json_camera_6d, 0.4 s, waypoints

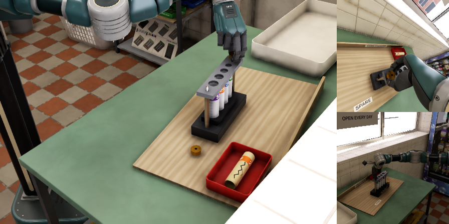R 180 -161 1116, 4 79 62, 23 59 -77, 21, tips 15 28 124, 24 64 125, 6 64 125, -10 43 56, -22 42 51. Base. Camera 748, -5 -79 -61
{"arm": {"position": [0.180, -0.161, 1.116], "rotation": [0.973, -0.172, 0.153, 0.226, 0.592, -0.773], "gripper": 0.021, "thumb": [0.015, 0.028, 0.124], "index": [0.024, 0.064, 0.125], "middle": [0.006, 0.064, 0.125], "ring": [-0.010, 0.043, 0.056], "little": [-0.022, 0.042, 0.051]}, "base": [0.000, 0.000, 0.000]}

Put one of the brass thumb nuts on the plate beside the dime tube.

{"arm": {"position": [0.180, -0.162, 1.115], "rotation": [0.881, -0.317, 0.351, 0.471, 0.525, -0.709], "gripper": 0.027, "thumb": [0.014, 0.025, 0.124], "index": [0.024, 0.068, 0.125], "middle": [0.007, 0.068, 0.125], "ring": [-0.010, 0.043, 0.056], "little": [-0.021, 0.041, 0.052]}, "base": [0.000, 0.000, 0.000]}
